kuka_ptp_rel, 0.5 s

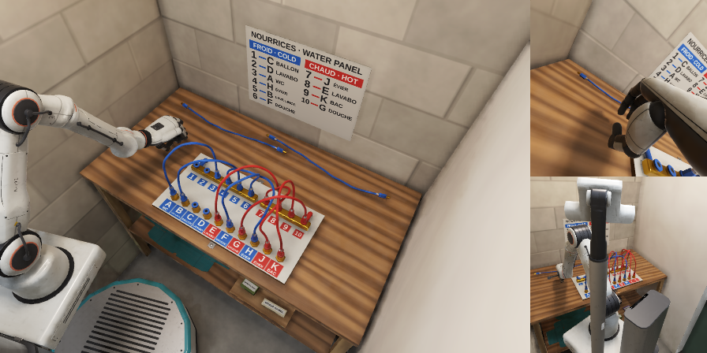R joints 8 32 120 33 -37 -2, 711 -122 71, 33 -12 -94, 86 -37 35, 10, tips 24 45 155, 25 89 157, 9 62 105, -14 58 94, -31 55 85. Torso joints 587. Base. Camera -137 -713 1124, 58 14 -80, 24 -97 0

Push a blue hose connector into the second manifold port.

PTP_REL {A1 5.72, A2 10.07, A3 -17.86, A4 -41.45, A5 9.86, A6 44.70}
GRIP(9.7)
